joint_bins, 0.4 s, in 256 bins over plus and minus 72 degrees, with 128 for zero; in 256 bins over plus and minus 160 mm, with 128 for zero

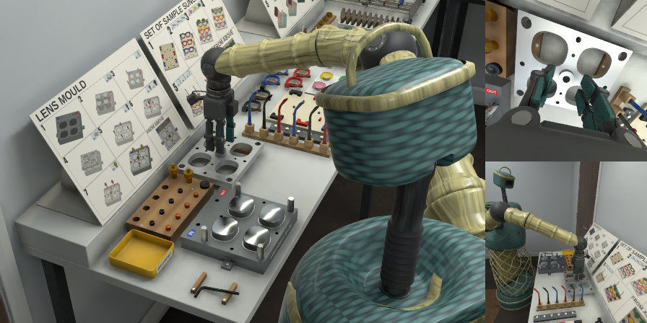R joints 113 18 41 65 -50 -67 -9, 969 -173 80, 0 0 -100, 61 -79 0, 48. Torso joints 585. Base. Camera -404 477 1115, 72 -37 -59, -47 -88 -1

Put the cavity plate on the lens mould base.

127 128 127 128 128 130 128 110 128 128 128 128
